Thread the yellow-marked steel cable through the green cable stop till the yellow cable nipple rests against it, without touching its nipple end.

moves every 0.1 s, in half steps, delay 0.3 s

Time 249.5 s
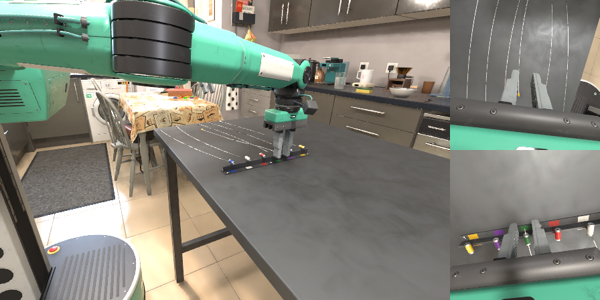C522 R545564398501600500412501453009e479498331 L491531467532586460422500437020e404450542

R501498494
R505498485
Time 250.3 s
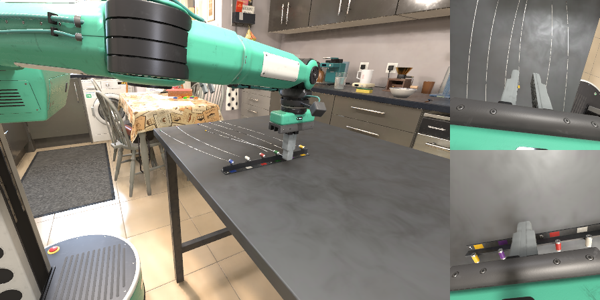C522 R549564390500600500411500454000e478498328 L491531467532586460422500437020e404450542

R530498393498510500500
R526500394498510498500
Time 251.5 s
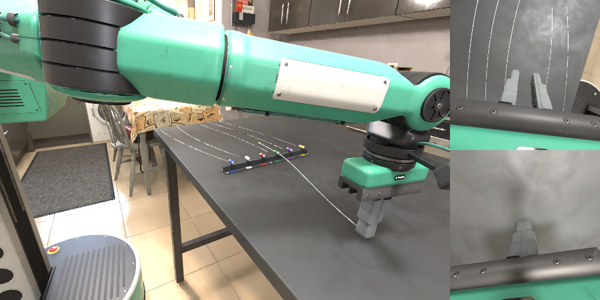C522 R563568321500600500403500475000e470501313 L491531467533586460422500437020e404450542

R499496484
hold
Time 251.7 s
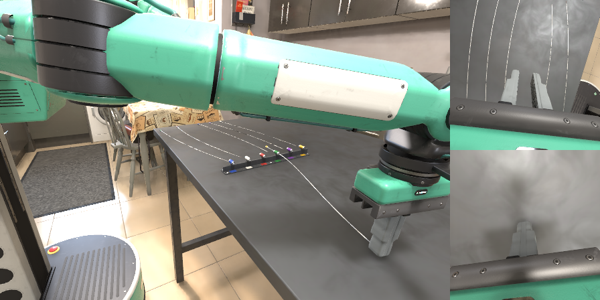C522 R563568313500600500403500477000e470501313 L491531467533586460422500437020e404450542

hold
hold
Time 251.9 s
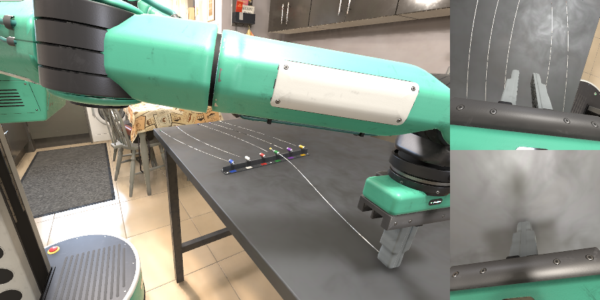C522 R564568310500600500403501477000e470501314 L491531467533586460422500437020e404450542

hold
R497496496
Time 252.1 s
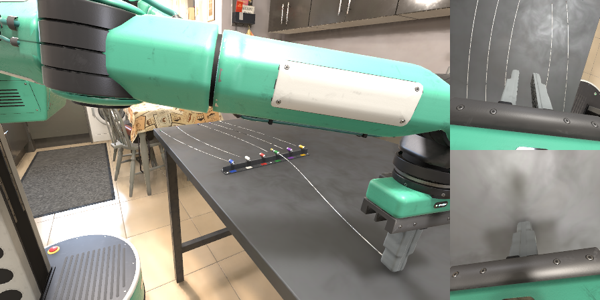C522 R564568310500600500403500477000e470501313 L491531467532586460422500437020e404450542

R499496492
R499496492
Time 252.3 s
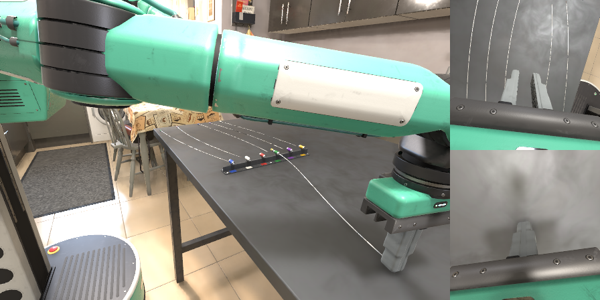C522 R564568310500600500403500477000e470501313 L491531467532586460422500437020e404450542

R497496494
hold
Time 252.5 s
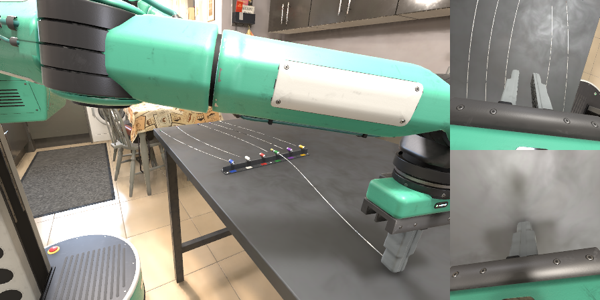C522 R564568309501600500403501477000e471501314 L491531467532586460422500437020e404450542

hold
hold
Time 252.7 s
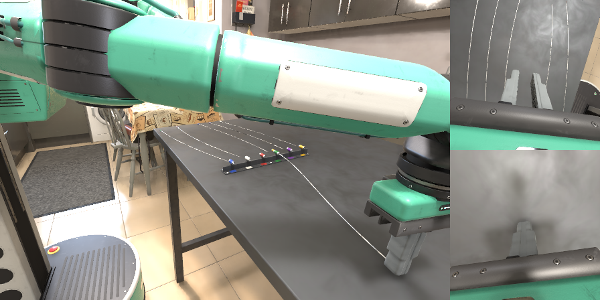C522 R564568308500600500403500477000e471501315 L491531467532586460422500437020e404450542

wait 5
R494496503500500500530
hold
hold
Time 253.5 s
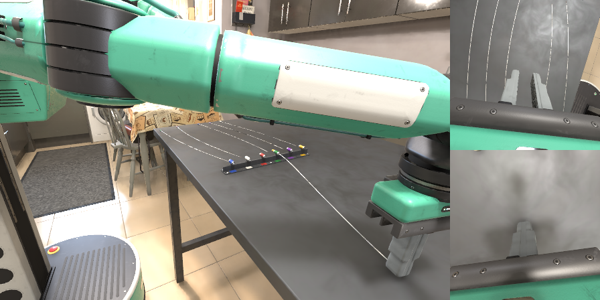C522 R564568308500600500403500477000e471501315 L491531467533586460422500437020e404450542

hold
R496494501
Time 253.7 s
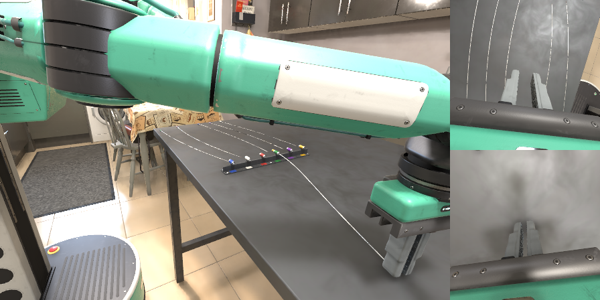C522 R564568308500600500403500477029e471501314 L491531467532586460422500437020e404450542

R496482501
R496466501
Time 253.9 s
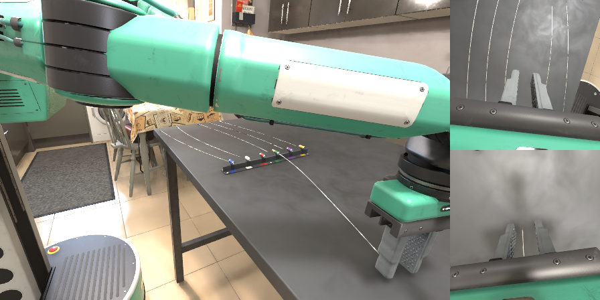C522 R564568308500600500403500477030e471501314 L491531467532586460422500437020e404450542

R490444504
R485426505
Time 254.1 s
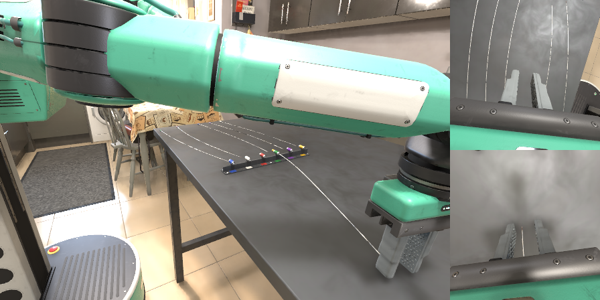C522 R564566308500600500403500477030e471501314 L491531467532586460422500437020e404450542

R475420506
R469422507
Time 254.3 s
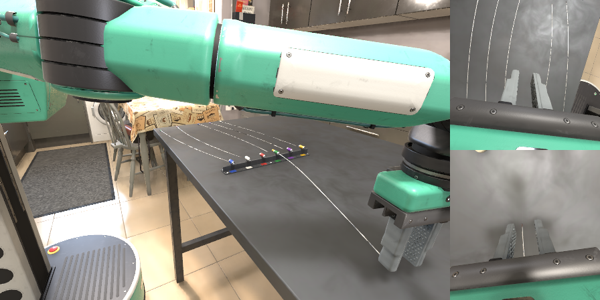C522 R564561308500600500403500477030e470498312 L491532467532586460422500437020e404450542

R469438507
R473458507
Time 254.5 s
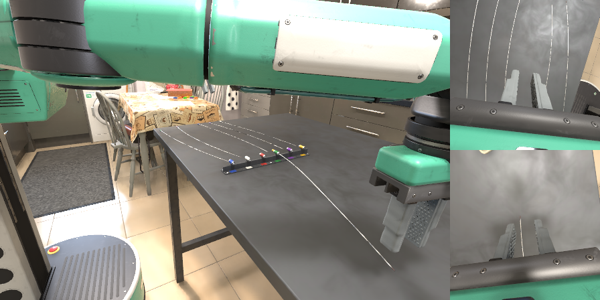C522 R561551309501600500403501477030e467494308 L491531467532586460422500437020e404450542

R483478505
hold
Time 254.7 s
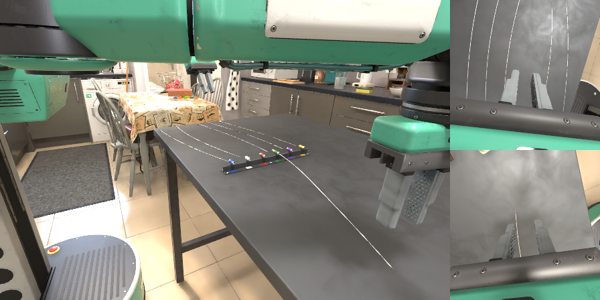C522 R558546309501600500403501477030e464492303 L491531467533586460422500437020e404450542

hold
hold
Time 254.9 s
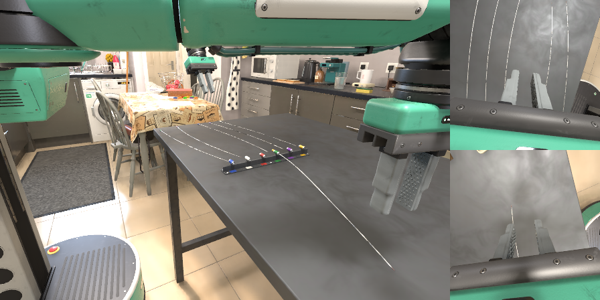C522 R556543310501600500403501477030e462491302 L491531467533586460422500437020e404450542

hold
hold
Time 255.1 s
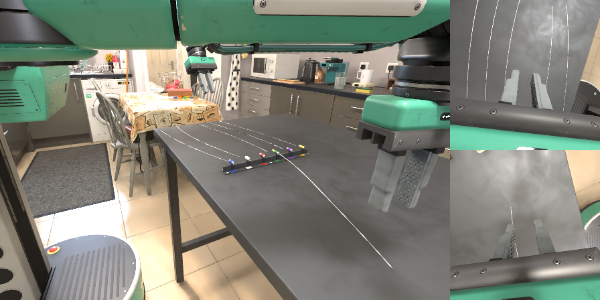C522 R556543310500600500403500477030e462491302 L491531467532586460422500437020e404450542

R496496501
hold
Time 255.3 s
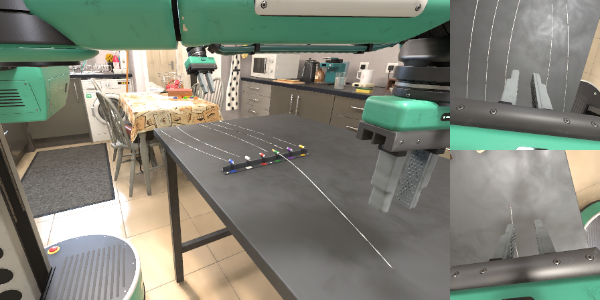C522 R556543310500600500403500477030e462491302 L491531467532586460422500437020e404450542

hold
hold
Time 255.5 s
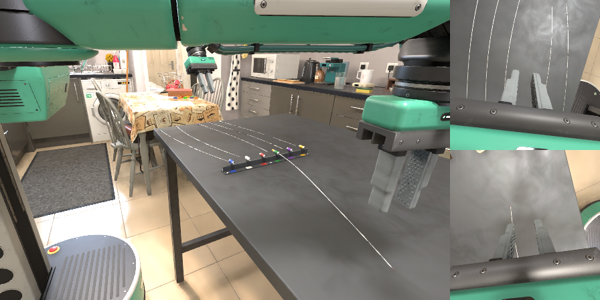C522 R556543310500600500403500477030e462491302 L491531467532586460422500437020e404450542

hold
hold
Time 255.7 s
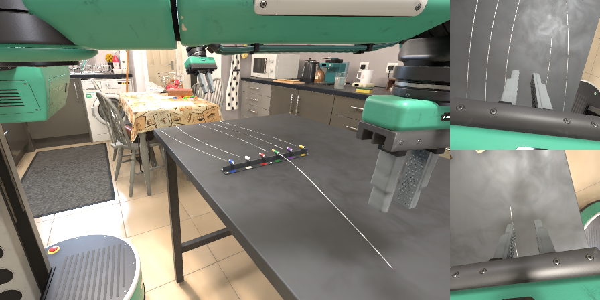C522 R556543310500600500403500477030e462491302 L491531467532586460422500437020e404450542

hold
hold
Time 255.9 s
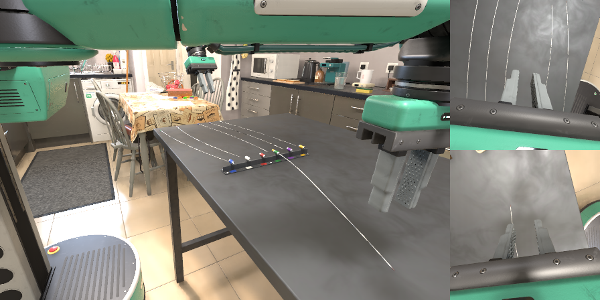C522 R556543310500600500403500477030e462491302 L491531467532586460422500437020e404450542

done
